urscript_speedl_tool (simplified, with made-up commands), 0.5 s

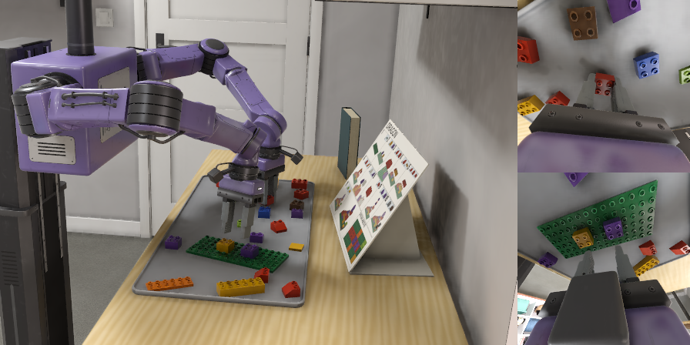R -35 578 1354, -10 98 -15, 84 0 -54, 42. L 42 622 1698, 0 100 0, -62 0 -78, 31. Base. Camera 655, 1 31 95, 100 -3 0

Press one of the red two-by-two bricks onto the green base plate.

right: speedl(in_tool([-0.061, 0.195, 0.006, 0.06, 0.15, 0.66]), a=5)
right: rq_move(142)
left: speedl(in_tool([0.103, 0.144, -0.075, 0.00, 0.00, -0.11]), a=5)
left: rq_move(255)
set_base([0.000, 0.000, 0.000])
